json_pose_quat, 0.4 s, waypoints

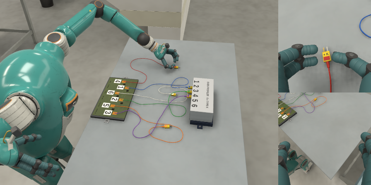R 187 -404 268, 63 43 -64, 54 -84 -3, 126, tips 0 -75 146, 12 74 147, -12 74 147. L 663 415 30, 77 -16 -62, -39 -88 -26, 22, tips 0 20 129, 12 -19 130, -12 -19 130. Base. Camera 508 -937 923, -4 78 -63, 100 1 -5
{"right": {"position": [0.187, -0.404, 0.268], "rotation": [0.133, -0.872, -0.248, -0.401], "gripper": 0.126, "thumb": [0.000, -0.075, 0.146], "index": [0.012, 0.074, 0.147], "middle": [-0.012, 0.074, 0.147]}, "left": {"position": [0.663, 0.415, 0.030], "rotation": [0.031, -0.867, 0.241, -0.436], "gripper": 0.022, "thumb": [0.000, 0.020, 0.129], "index": [0.012, -0.019, 0.130], "middle": [-0.012, -0.019, 0.130]}, "base": [0.000, 0.000, 0.000]}

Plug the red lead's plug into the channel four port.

{"left": {"position": [0.665, 0.415, 0.008], "rotation": [0.035, -0.869, 0.231, -0.435], "middle": [-0.012, -0.018, 0.131]}}
